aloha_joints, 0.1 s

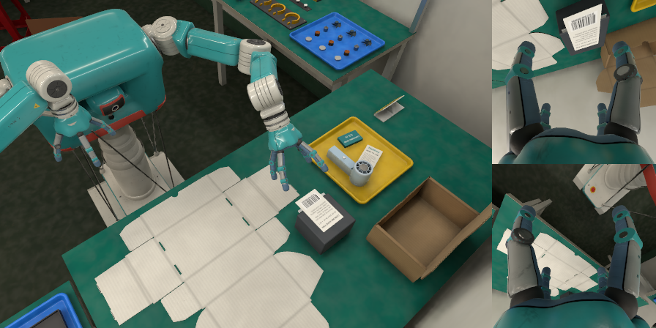R joints 104 49 -49 118 117 -108 9, 335 -117 225, 0 0 -100, 0 100 0, 126, tips 0 -73 123, 72 0 123, 0 72 123, -72 0 123. L joints 88 51 -48 72 59 -77 -25, 722 279 214, 68 0 -73, -35 88 -33, 126, tips 0 73 123, 73 0 123, 0 -73 123, -73 0 123. Torso joints 264. Base. Camera 1050 -122 941, -47 35 -81, 59 81 0
[1.542, 0.894, -0.845, 1.248, 1.032, -1.337, -0.442, 1.00, 0.000, 0.073, 0.123, 0.073, 0.000, 0.123, 0.000, -0.073, 0.123, -0.073, 0.000, 0.123, 1.809, 0.847, -0.858, 2.052, 2.039, -1.885, 0.150, 1.00, 0.000, -0.073, 0.123, 0.072, 0.000, 0.123, 0.000, 0.072, 0.123, -0.072, 0.000, 0.123, 0.264, 0.000, 0.000, 0.000]

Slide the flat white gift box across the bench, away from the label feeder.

[1.554, 0.829, -0.843, 1.147, 1.089, -1.467, -0.355, 1.00, 0.000, 0.073, 0.123, 0.073, 0.000, 0.123, 0.000, -0.073, 0.123, -0.073, 0.000, 0.123, 1.807, 0.848, -0.858, 2.052, 2.038, -1.884, 0.150, 1.00, 0.000, -0.073, 0.123, 0.072, 0.000, 0.123, 0.000, 0.072, 0.123, -0.072, 0.000, 0.123, 0.265, 0.000, 0.000, 0.000]
